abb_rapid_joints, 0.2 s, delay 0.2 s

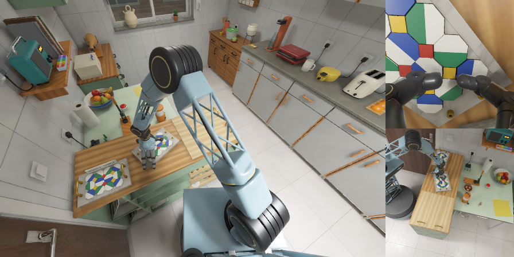R joints -33 48 17 107 -27 29 -111, 497 466 45, 0 0 -100, -100 -1 0, 20, tips 0 -23 158, 30 123 159, 0 21 160, -30 125 157. Torso joints 624. Base. Camera 15 201 908, 62 -3 -79, -4 -100 0
MoveAbsJ [-33.5,48.2,17.2,106.7,-27.1,28.8,-111.4], vmax, fine, tool0;
g_MoveTo 20.2;
Set_thumb [0.0,-22.9,158.3];
Set_index [30.3,122.7,158.8];
Set_middle [0.0,20.7,160.3];
Set_ring [-30.3,124.5,157.2];
Set_torso [623.8];
Set_base [0.0,0.0,0.0];

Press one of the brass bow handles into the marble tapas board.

MoveAbsJ [-28.3,43.8,15.9,111.6,-24.0,27.6,-111.7], vmax, fine, tool0;
g_MoveTo 24.0;
Set_thumb [0.0,-24.2,158.3];
Set_index [30.3,124.9,156.7];
Set_middle [0.0,22.4,160.2];
Set_ring [-30.3,124.5,157.4];
Set_torso [622.7];
